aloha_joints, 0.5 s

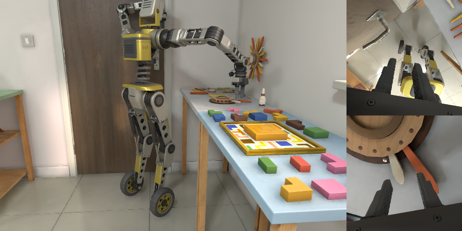R joints 70 96 -98 95 -92 61 -86, 290 -549 875, 0 -2 -100, 100 -7 0, 42. L joints -13 139 50 103 -36 99 -134, 320 210 1300, 0 0 -100, 0 -100 0, 28. Torso joints 466. Base. Camera -1053 -1295 1145, 69 68 -26, 70 -71 0
[-0.231, 2.430, 0.871, 1.799, -0.635, 1.735, -2.335, 0.26, 1.216, 1.679, -1.714, 1.660, -1.598, 1.072, -1.509, 0.38, 0.466, 0.000, 0.000, 0.000]

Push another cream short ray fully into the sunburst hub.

[-0.231, 2.429, 0.871, 1.800, -0.635, 1.735, -2.335, 0.26, 1.239, 1.432, -1.626, 1.467, -1.582, 1.130, -1.146, 0.38, 0.466, 0.000, 0.000, 0.000]
